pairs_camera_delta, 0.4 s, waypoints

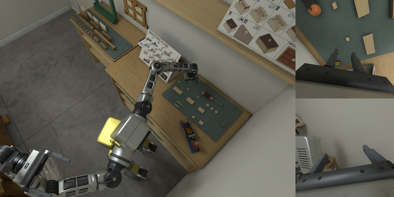R -321 281 601, 93 36 1, -31 82 -48, 110. L 354 -141 1437, 7 39 92, -99 15 1, 41. Base. Camera 1321, -7 -46 -88

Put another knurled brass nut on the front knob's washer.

R: position x=+0 y=+0 z=+0 | L: position x=+5 y=-84 z=+70 rotation rx=+9.2 ry=-1.5 rz=+1.4 | base forward=+0 left=+0 turn_left=+0.0
